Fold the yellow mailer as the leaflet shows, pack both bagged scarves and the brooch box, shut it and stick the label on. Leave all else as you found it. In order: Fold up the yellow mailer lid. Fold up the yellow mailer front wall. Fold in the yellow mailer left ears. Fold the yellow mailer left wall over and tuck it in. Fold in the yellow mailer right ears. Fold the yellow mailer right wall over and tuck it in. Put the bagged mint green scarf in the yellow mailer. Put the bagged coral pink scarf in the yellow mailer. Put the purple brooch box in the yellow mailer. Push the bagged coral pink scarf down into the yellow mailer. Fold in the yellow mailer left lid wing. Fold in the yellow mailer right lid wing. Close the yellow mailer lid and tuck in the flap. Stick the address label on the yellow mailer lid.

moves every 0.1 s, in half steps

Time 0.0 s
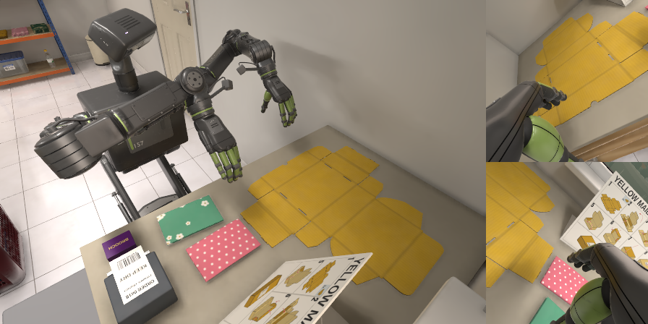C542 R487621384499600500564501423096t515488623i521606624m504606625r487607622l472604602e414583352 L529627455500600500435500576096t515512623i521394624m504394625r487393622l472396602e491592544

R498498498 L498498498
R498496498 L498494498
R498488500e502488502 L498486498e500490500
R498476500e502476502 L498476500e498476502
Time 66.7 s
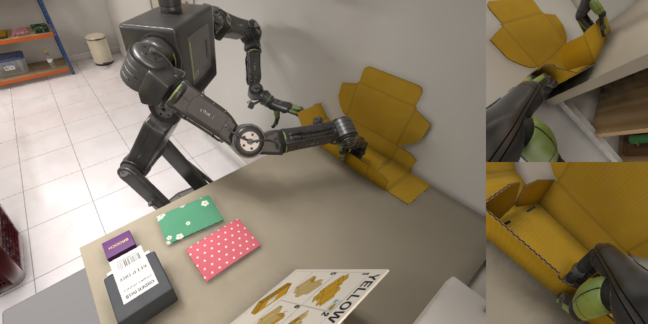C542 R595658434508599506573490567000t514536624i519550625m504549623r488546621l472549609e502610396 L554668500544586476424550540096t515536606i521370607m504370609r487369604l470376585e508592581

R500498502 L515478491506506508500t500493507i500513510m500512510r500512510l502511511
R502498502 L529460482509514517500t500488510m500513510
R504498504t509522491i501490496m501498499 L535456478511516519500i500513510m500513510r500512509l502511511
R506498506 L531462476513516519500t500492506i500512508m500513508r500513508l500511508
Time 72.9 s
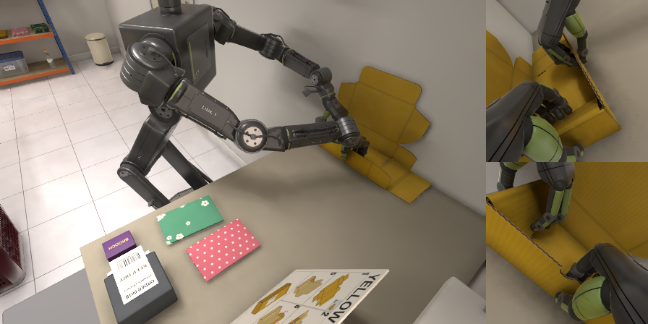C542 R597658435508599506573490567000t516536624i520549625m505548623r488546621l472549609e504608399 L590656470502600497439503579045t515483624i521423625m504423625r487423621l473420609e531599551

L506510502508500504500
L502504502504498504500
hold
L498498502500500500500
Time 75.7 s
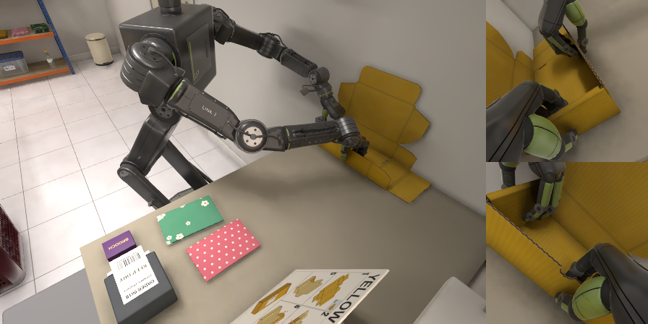C542 R597658435508600506573490567000t516536624i521549625m505548623r488546621l472549609e504608399 L590658475503600496439505579019t516462622i521428625m504427625r487427621l473429609e528599556

Lm500508498
hold
hold
Lt502476489i499515496r500504499
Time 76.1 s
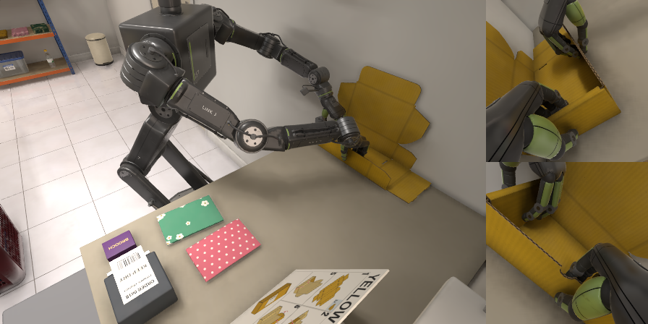C542 R597658435508600506573490567000t516536624i521549625m505548623r488546621l472549609e504608399 L590658475503600496439505579019t516462622i521429625m504428625r487427621l473430610e528599556

hold
hold
Ri499491496m500497498r501496498
hold
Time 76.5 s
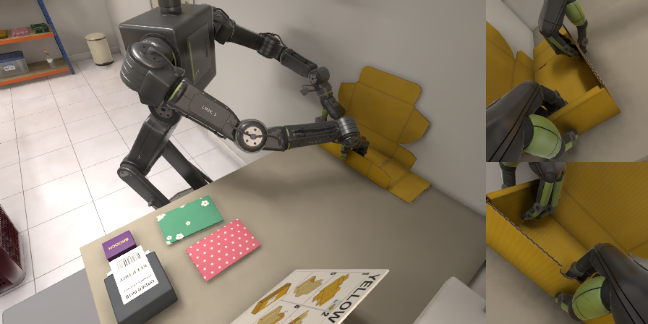C542 R597658435508600506573490567000t516536624i521549625m505548623r488546621l472549609e504608399 L590658476503600496439505579016t516461622i521431625m504429625r487429621l473431610e528599556

hold
L500494498496498498500t502475488i500514496m500507498l500502500
L500492498494498496500
L500492498494500494500
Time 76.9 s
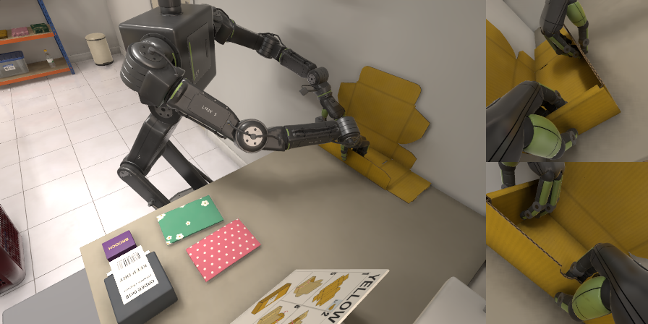C542 R597658435508600506573490567000t516536624i521549625m505548623r488546621l472549609e504608399 L590658476504600494438507579014t516460622i521433625m504431624r487430621l473432610e528599557

L500490498494500494500i499512497m500505499
Lm500504499r500502500
Lt502476489i499512497m500505499l500503499
hold
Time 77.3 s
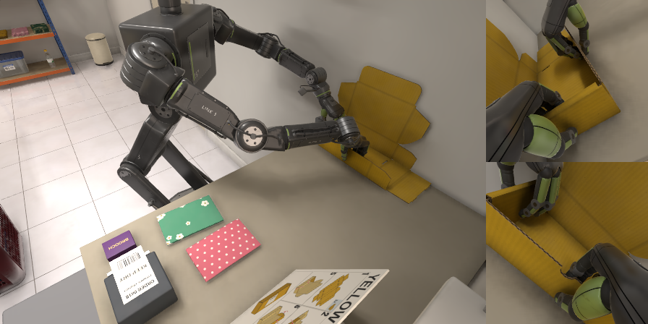C542 R597658435508600506573490567000t516536624i521549625m505548623r488546621l472549609e504608399 L590658476506600493439510578011t516459622i521434625m504432624r487431621l473432609e527600558

Lt502476488i499512496r500502500
Lt502476488
Lr500502500
Lt502476488m500504499r501502500
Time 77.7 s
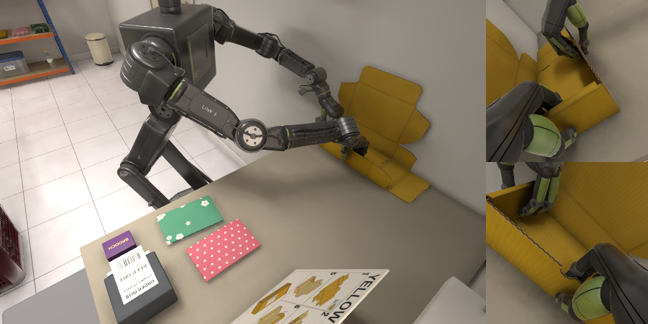C542 R597658435508600506573490567000t516536624i521549625m505548623r488546621l472549609e504608399 L590658476506600493439509579008t516458622i521436624m504434624r487433621l473433609e527600558

L504492494
Lm500503499r500502500
Lr500502500
hold
L504492494496500498500r500502500
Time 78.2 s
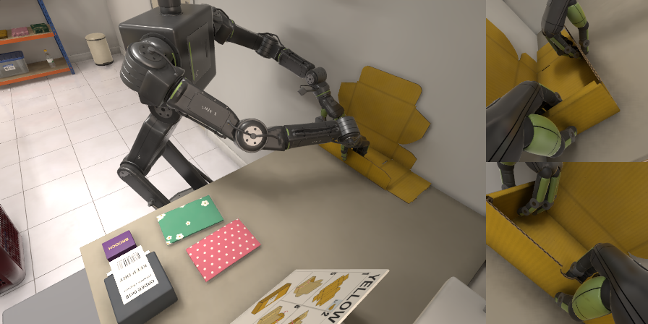C542 R597658435508600506573490567000t516536624i521549625m505548623r488546621l472549609e504608399 L590658476506600493439509579006t516457622i520437624m504435624r488435621l473434609e527600558

hold
L502490494496500496500r500503499
L502490494494500496500
L502490494494498496500
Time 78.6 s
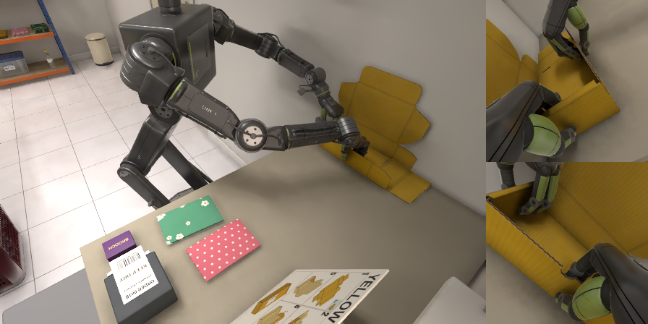C542 R597658435508600506573490567000t516536624i521549625m505548623r488546621l472549609e504608399 L590657476507599490439512579005t516457622i520438624m504436624r488436621l473434609e526600559

R498506506 Lt502476488
Li500508498
hold
Ll501502500
L502492494498500498500
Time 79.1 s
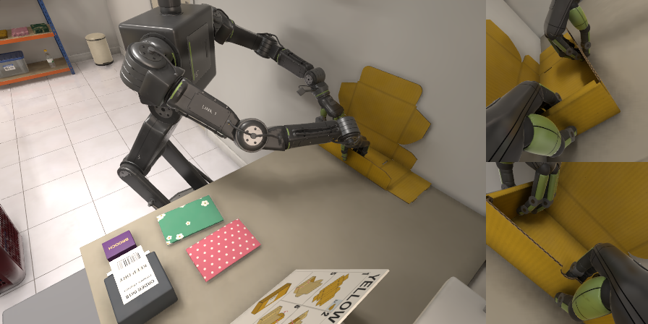C542 R597658435508600506573490567000t516536624i521549624m505548623r488546621l472549609e504607399 L590657476508599490439513578005t516457622i521438624m504436624r488436621l473434609e526600559

L502490494496500498500m500501500
L502490494496500496500l500502500
L502490494494500496500
L502488496494500496500
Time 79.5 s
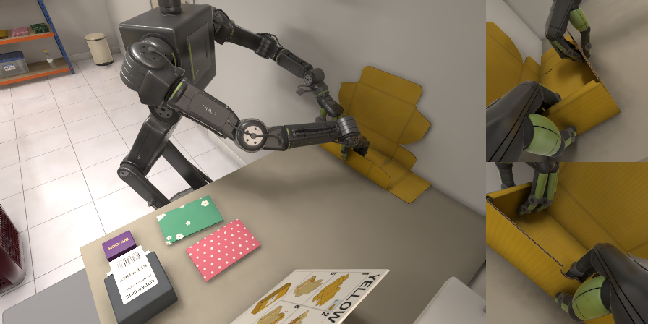C542 R597658435508600506573490567000t516536624i521549624m505548623r488546621l472549609e504607399 L590657476509599487439516578005t516457622i521438624m504436624r488436621l473434609e525600560

hold
Lr500503499
L502490494
hold
Ri499492497r501495497 L502490494500498496500t501479490i500507498
L502494492509496484500t501482492i500506498m501500500r500502499
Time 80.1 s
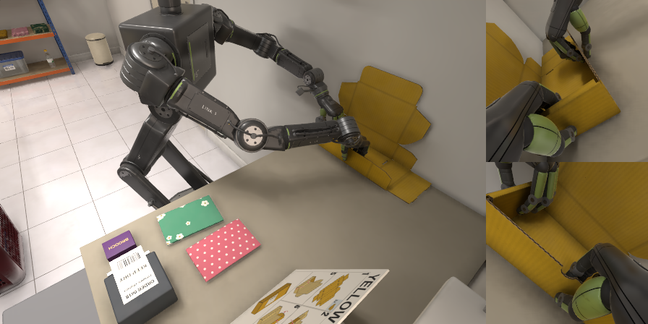C542 R597658435508600506573490567000t516536624i521549625m505548623r488546621l472549609e504607399 L590657476510599487439516578005t516457622i521438624m504436624r487436621l473434609e525601560

L500496492517496475500t500484493i500504499
L500498492522494469500t500485493i500503499m500499500
L502500492524494469500t499485494i500502499m500502499r500501500
L504500492524494469500t499486494i500501499
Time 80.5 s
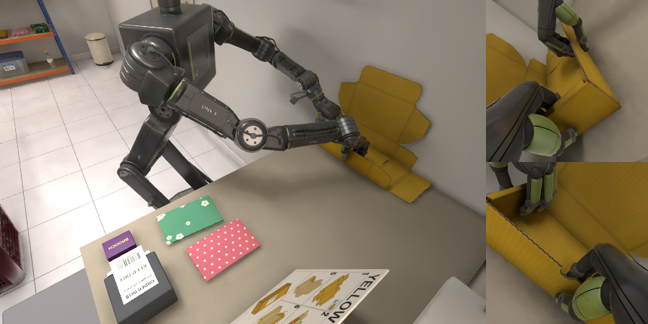C542 R597658435508599506573490567000t516536624i520549625m505548623r488546621l472549609e504607399 L590657476530595503440516578006t517458623i521438624m504436624r487436621l473434609e523604558

L504504492524492467500
L506506494524492467500t498486495i500499501
L506506494524494469500m499500500l500501500
L508508494524494469500t500485494i500504499e498524472
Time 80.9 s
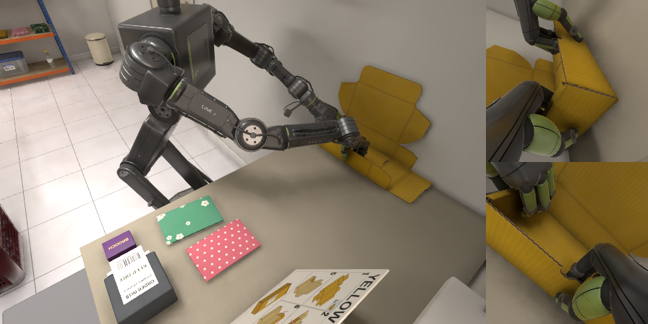C542 R597658435508599506573490567000t516536624i520549625m505548623r488546621l472549609e504607400 L591658476549585521440516578008t517460623i521438625m504437624r487435621l473434609e522611554

L508510496522494471500
L506516498513496483500
L504522500i500501500m501500500
L502526502
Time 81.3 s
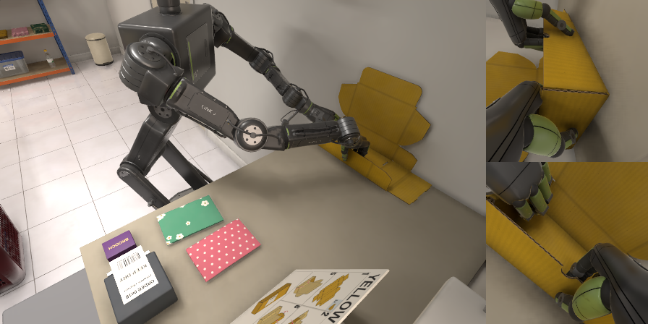C542 R597658435508599506573490567000t516536624i520550625m505548623r488546621l472549609e504607400 L591659475559575530440516578006t515460623i521440623m504437624r487435621l472433610e521614550

L502528504
hold
hold
Lt503486495
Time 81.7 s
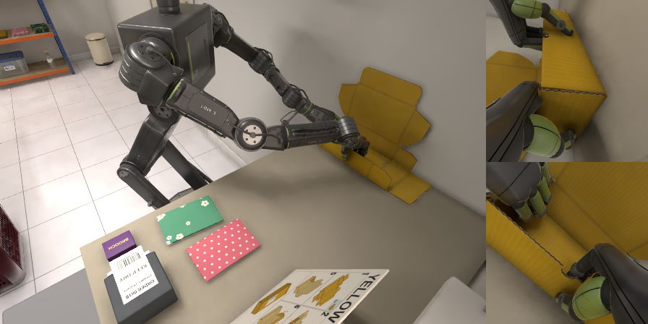C542 R597658435508599506573490567000t515536624i520550625m505549623r488546621l472549609e504607400 L591660475559576529440517578006t513460623i521440624m505437624r487435621l472433610e520615550

hold
L504526504
L502532506
L502538508
L502544508504500498500
